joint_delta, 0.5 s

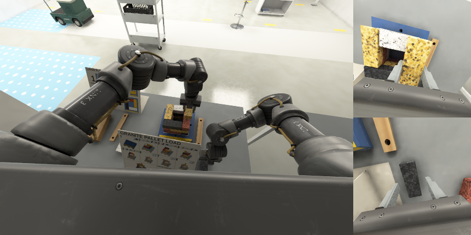R joints 64 20 -122 119 -65 -41 13, 274 -168 73, 0 0 -100, -10 -99 0, 68. L joints 86 -14 -113 59 -69 8 -21, 534 -57 209, 0 0 -100, -11 -99 0, 45. Torso joints 924. Base. Camera 119 2 804, 52 2 -86, 4 -100 0

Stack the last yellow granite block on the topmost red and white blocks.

R443512498411577480388500 L474503489499517476504490 B500500500
